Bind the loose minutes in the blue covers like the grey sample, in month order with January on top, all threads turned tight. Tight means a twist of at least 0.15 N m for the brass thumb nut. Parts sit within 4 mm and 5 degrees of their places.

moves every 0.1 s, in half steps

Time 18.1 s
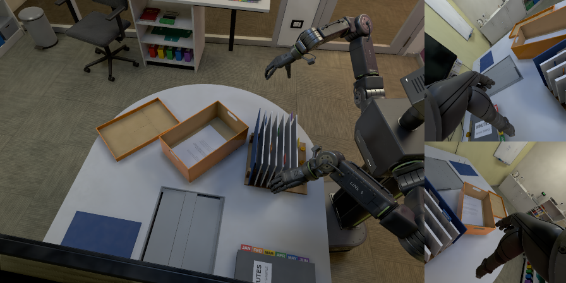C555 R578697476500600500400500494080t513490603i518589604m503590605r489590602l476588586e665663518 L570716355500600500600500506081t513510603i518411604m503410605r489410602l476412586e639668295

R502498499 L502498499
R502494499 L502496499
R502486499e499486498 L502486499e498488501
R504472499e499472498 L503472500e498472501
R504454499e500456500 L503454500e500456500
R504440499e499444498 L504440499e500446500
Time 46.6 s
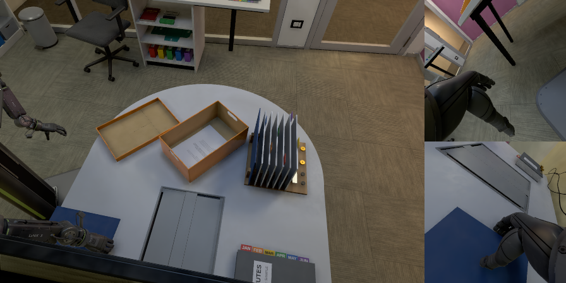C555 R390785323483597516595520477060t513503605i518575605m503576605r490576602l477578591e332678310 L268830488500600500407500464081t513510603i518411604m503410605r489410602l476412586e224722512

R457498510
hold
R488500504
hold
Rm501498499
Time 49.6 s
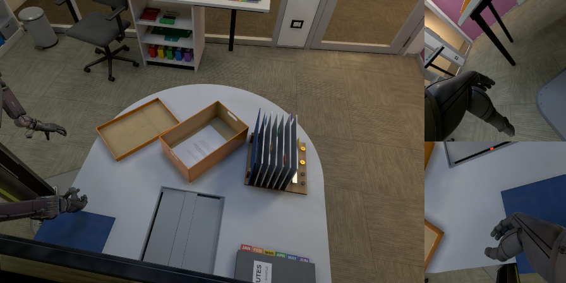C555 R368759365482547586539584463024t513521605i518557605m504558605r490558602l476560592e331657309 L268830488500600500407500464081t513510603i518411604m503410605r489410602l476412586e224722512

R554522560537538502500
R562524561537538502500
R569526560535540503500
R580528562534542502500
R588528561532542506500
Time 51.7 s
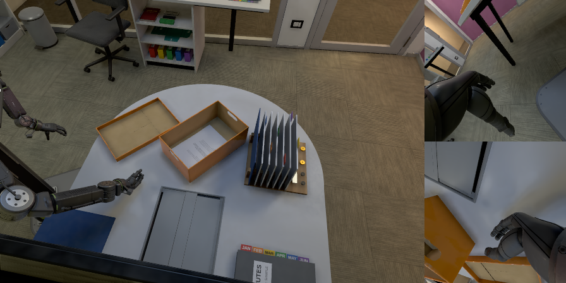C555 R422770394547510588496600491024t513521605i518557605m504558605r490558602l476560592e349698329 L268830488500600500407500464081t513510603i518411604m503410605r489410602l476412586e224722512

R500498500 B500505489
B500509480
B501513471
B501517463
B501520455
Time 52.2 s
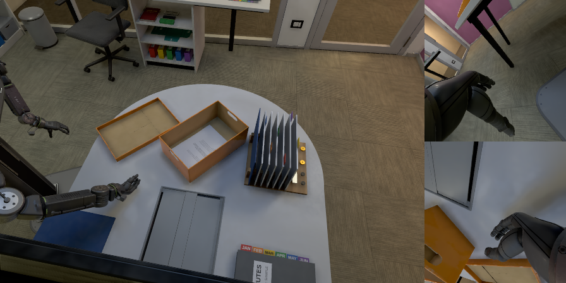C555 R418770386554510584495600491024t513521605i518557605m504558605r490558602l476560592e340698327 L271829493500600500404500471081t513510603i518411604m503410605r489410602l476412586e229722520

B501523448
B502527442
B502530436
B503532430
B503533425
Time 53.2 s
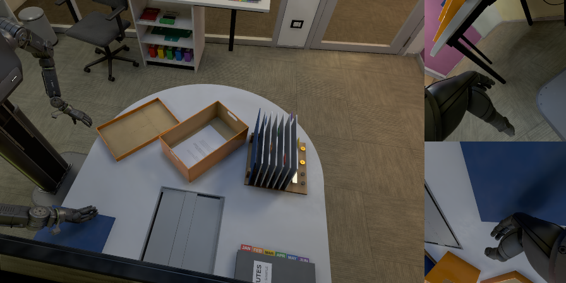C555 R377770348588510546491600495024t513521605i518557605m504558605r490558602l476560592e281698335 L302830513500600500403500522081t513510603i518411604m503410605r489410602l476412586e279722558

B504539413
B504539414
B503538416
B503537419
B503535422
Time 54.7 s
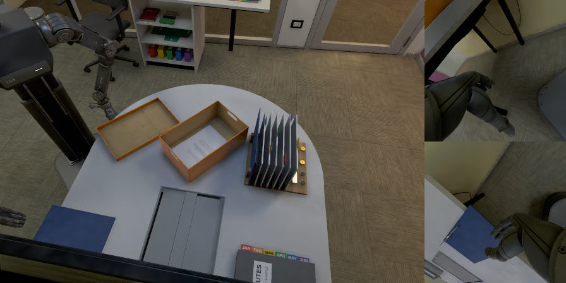C555 R307770337598510482490600501024t513521605i518557605m504558605r490558602l476560592e223698387 L350830513500600500437500578081t513510603i518411604m503410605r489410602l476412586e360722562

hold
hold
hold
hold
hold
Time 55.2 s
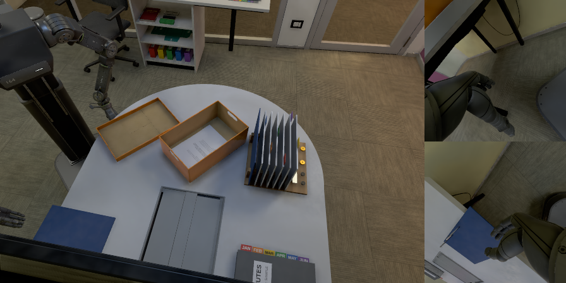C555 R306770336598510481490600501024t513521605i518557605m504558605r490558602l476560592e223698387 L350830513500600500438500578081t513510603i518411604m503410605r489410602l476412586e360722562

R506522501499500496500
R510548497499500493500
R515574496497500490500
R516588495499500488500
R519592495499502488500
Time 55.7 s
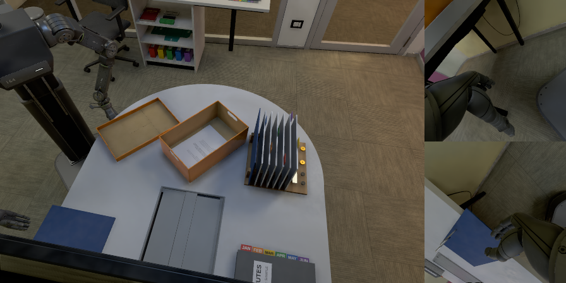C555 R309778335598505482495600501024t513521605i518557605m504558605r490558602l476560592e229707390 L350830513500600500438500578081t513510603i518411604m503410605r489410602l476412586e360722562

R524588494499502488500
R532564496
R540538497
R542516495
R541506494
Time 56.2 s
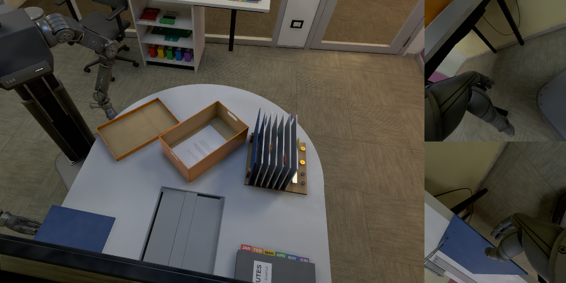C555 R315790334598500482500600500024t513521605i518557605m504558605r490558602l476560592e245719394 L350830513500600500438500578081t513510603i518411604m503410605r489410602l476412586e360722562

R536500495
R534498494
R523498497
hold
hold
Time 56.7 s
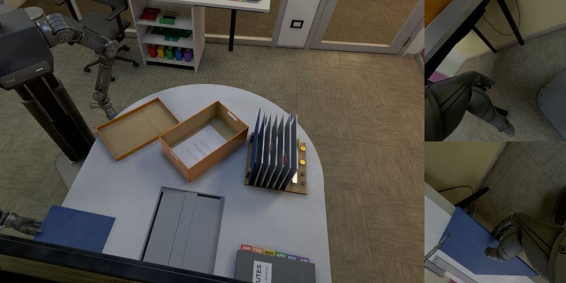C555 R321790333598500481500600500024t513521605i518557605m504558605r490558602l476560592e251719394 L350830513500600500438500578081t513510603i518411604m503410605r489410602l476412586e360722562

hold
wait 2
Rt500503500i500497500m500497500r500497500l501497500
Rt500506500i500495500m500495500r500495500l501495500
Ri500495500m500495500r500495500l500495500
Rt500505500i500495500m500495500r500495500l500495500
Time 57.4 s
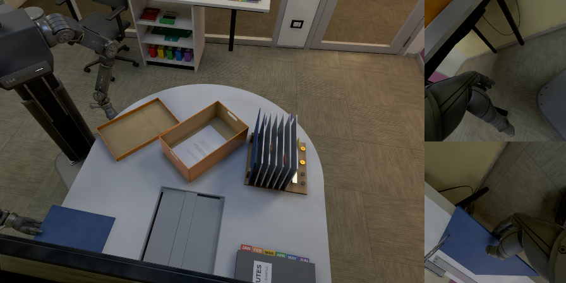C555 R321790333598500481500600500015t513526605i518553605m504554605r490554602l477555592e251719394 L350830513500600500438500578081t513510603i518411604m503410605r489410602l476412586e360722562

Rt500505500i500495500m500495500r500495500l500495500
Rt500505500i500494500m500495500r500495500l500495500
Rt500505500i500494500m500495500r500494500l500495500
Rt500505500i500494500m500495500r500494500l500495500
Rt500500499i500495500m500495500r500494500l500495500
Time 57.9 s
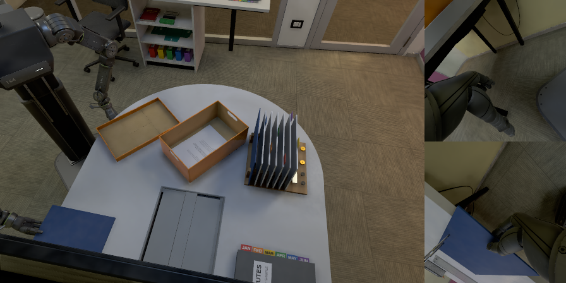C555 R321790333598500481500600500002t513531605i518546606m504546605r489546603l477548592e251719394 L350830513500600500438500578081t513510603i518411604m503410605r489410602l476412586e360722562

Rt500507497i500496498m500499499r500494500l500494500
R500496500t502520492i499490495m500497497r500497498
R502478499501500504500t504531485i499486493m500494496r501495497
R502458499502500509500t505534482i499486492m500494497r501494497l501498499
R502438499504500515500t505534482i500484492m500493497r501496498l502497499
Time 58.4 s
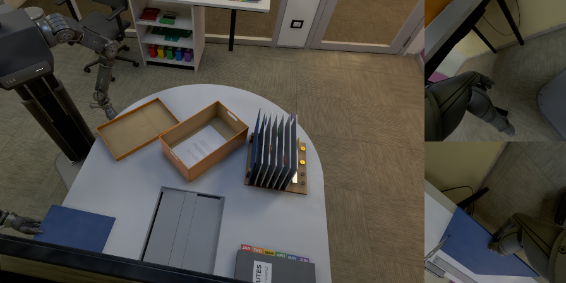C555 R321788333598502481498600500000t512532605i515543605m503544604r489543602l476543592e248718393 L350830513500600500438500578081t513510603i518411604m503410605r489410602l476412586e360722562

R502426499505500516500r501495498
R503418500505500519500t505532483i500481491
R506414501506500521500l501498499
R507412502506500524500
R508410501506500524500
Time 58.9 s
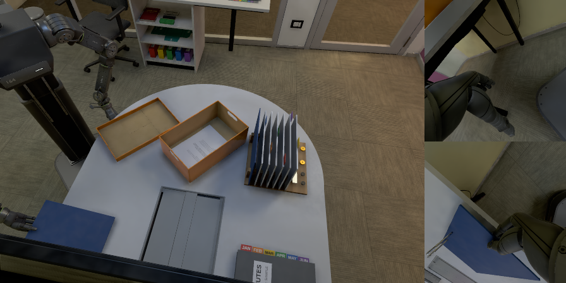C555 R322774332597515481485599503000t513533605i518544606m503544604r489543603l476542592e239701383 L350830513500600500438500578081t513510603i518411604m503410605r489410602l476412586e360722562

R510406500507500525500
R513404497507500525500
R518400497506500528500
R522398496506502531500
R526394495507502532500
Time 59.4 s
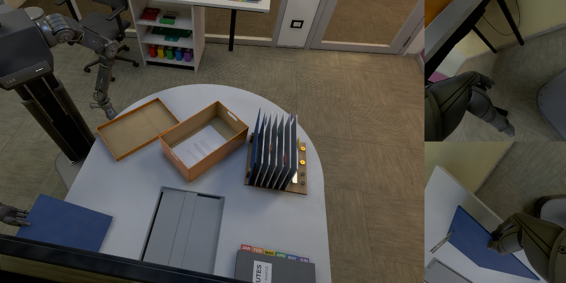C555 R325757332593533482468594507000t513533605i518544606m503544604r489543603l476541592e239683376 L350830513500600500438500578081t513510603i518411604m503410605r489410602l476412586e360722562

R532392493506502534500
R537390492507500535500
R541390491508500537500t503532482l499500500
R548392491509500538500
R552394492509500541500l501499500e600440489
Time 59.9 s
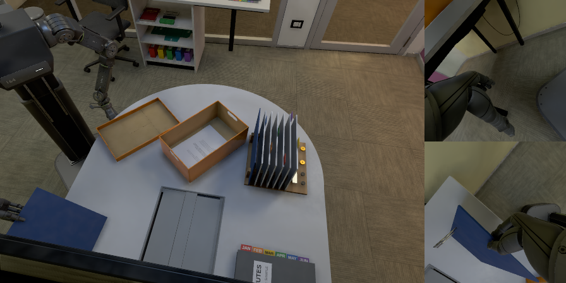C555 R331738330582555484446584511000t513533605i518544606m503544604r489543602l476541591e248672372 L350830513500600500438500578081t513510603i518411604m503410605r489410602l476412586e360722562

R556398494509498541500e614438498
R555404503506496541500e621430503
R540410529504486532500e582424508
R522418558502478522500e537416509
R502426582499470511500e490412510
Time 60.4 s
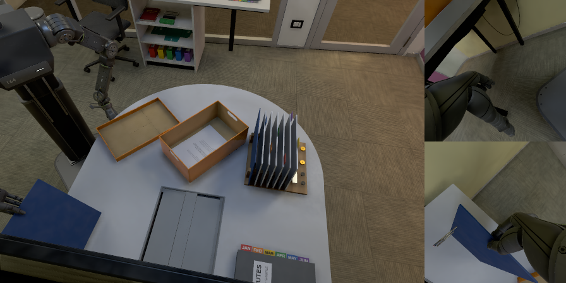C555 R340721332566574490427567510000t513533605i518544606m503544604r489543602l477540591e265658372 L351830513500600500438500578081t513510603i518411604m503410605r489410602l476412586e360722562

R488436595498464504500e467418510
R480446601497462500500e457428510
R481452606497460500500
R482460607497460500500
R482466610499458498500
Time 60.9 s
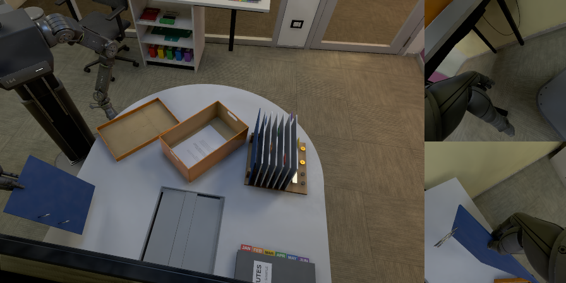C555 R337711351565576504425565491000t513533605i518544606m503544604r489542602l477540591e257645374 L350830513500600500438500578081t513510603i518411604m503410605r489410602l476412586e360722562

R482470610499458498500
R481472613499458498500
R483474612499458498500
R483476612499458498500e473482508
R483478612499458498500e479482509
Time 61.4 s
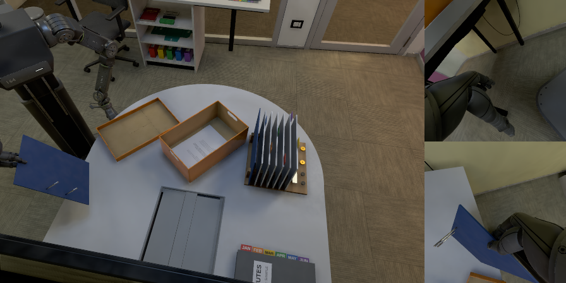C555 R333706373562576519430565470000t513533605i518544606m503544604r489542602l477540591e250641376 L350830513500600500438500578081t513510603i518411604m503410605r489410602l476412586e360722562

R483478609498458497500e483482508
R485482598499462498500e486486505
R487484581500468497500t502531483i498480490r501495498e491490505
R490490556
R493492530502488499500
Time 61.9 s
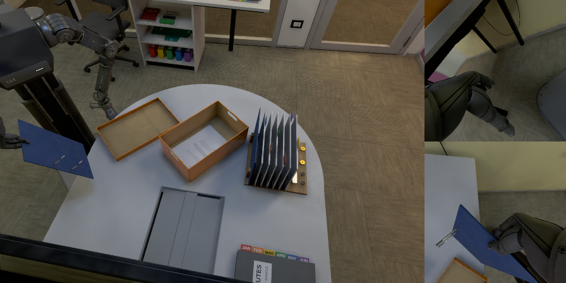C555 R330703390557576532439565454000t513533605i517544606m503543604r489542602l478540591e248638377 L350830513500600500438500578081t513510603i518411604m503410605r489410602l476412586e360722562

hold
hold
hold
hold
R498498501500500497500
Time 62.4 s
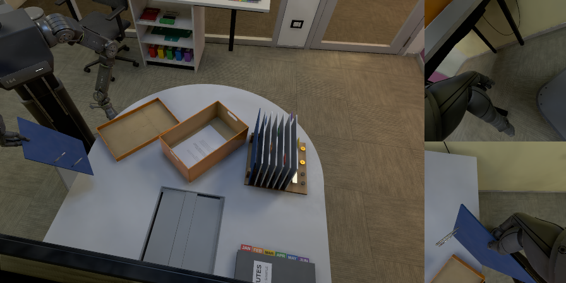C555 R330703392556576534440565453000t513533605i517545606m503543604r489541602l478540591e248638377 L351830513500600500438500578081t513510603i518411604m503410605r489410602l476412586e360722562

B499501499
B497506497
B493512493
B489519489
B486525485
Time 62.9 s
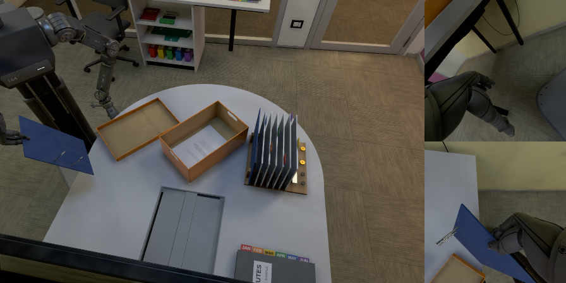C555 R329703395557575533440566454000t513533605i517545606m503543604r489541602l478540591e247638383 L352829516500600500439500579081t513510603i518411604m503410605r489410602l476412586e363722565

B482532482
B479537478
B476543475
B474547472
Rt501531483i499480489m501493496 B471552470
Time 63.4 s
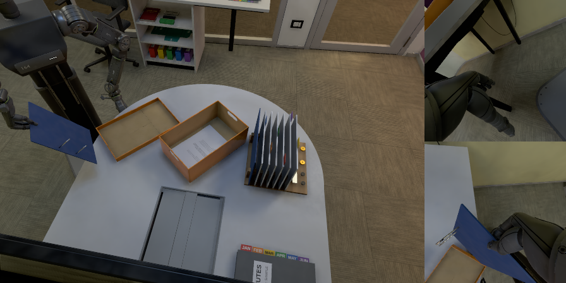C555 R330703413560575528437566459000t513533605i517545606m503543604r489541602l478540591e247638407 L363829531500600500446500584081t513510603i518411604m503410605r489410602l476412586e378722580

B469556467
B468560465
B466562463
B465564463
B464566462
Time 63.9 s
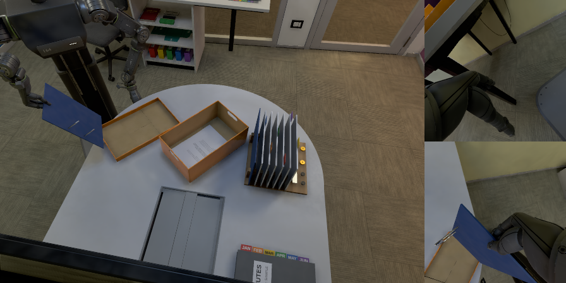C555 R334703441563575520432565467000t513533605i518544606m503543604r489542602l478540591e251638445 L381830554500600500457500590081t513510603i518411604m503410605r489410602l476412586e402722600

B464567461
B464567461
B464566462
B465565462
B466563463
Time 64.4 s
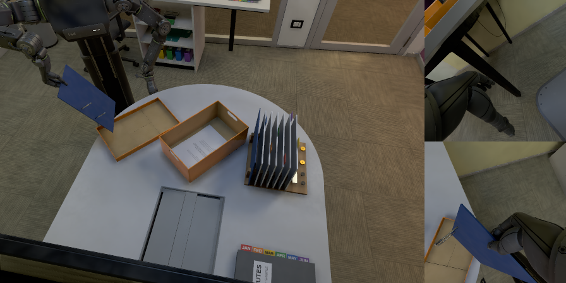C555 R343703470565575511428565477000t513533605i518544606m503543604r489542602l478540591e261638486 L405830576500600500470500595081t513510603i518411604m503410605r489410602l476412586e432722618

B467560465
B469557467
R498498501 B471553469
B473549471
B475544474
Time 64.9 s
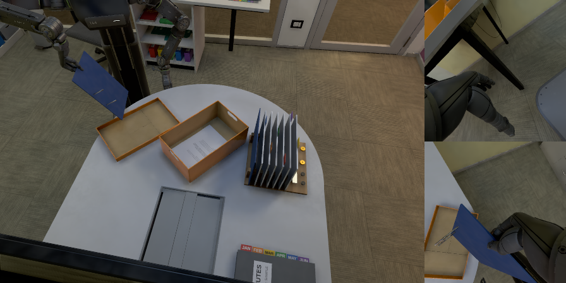C555 R353703494566575503426565486000t513533605i518544606m503543604r489542602l478540591e273638519 L428830591500600500481500598081t513510603i518411604m503410605r489410602l476412586e459722630

B479538478
B482532481
B485526484
B488520488
B492514492
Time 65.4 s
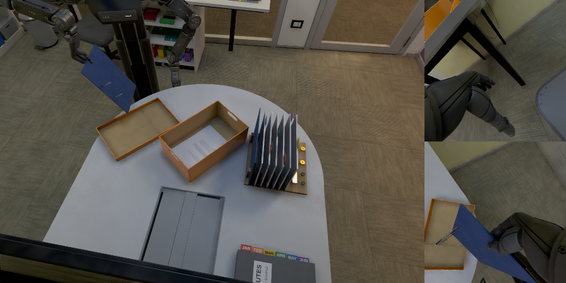C555 R360703506566575499425565490000t513533605i518544606m503543604r489542602l478540591e282638537 L441830598500600500488500599081t513510603i518411604m503410605r489410602l476412586e474722635

B496507496
B498504498
B498506497
B495514492
B493521488
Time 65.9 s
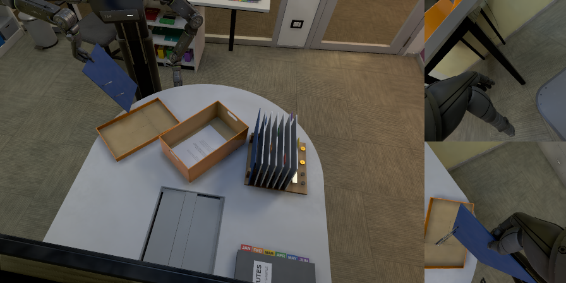C555 R361703508566575498425566492000t513533605i518544606m503543604r489542602l478540591e284638541 L444829599500600500489500599081t513510603i518411604m503410605r489410602l476412586e479722636

B490528484
B487535481
Rt500531483m501493497 B485541477
B484547474
B482552471
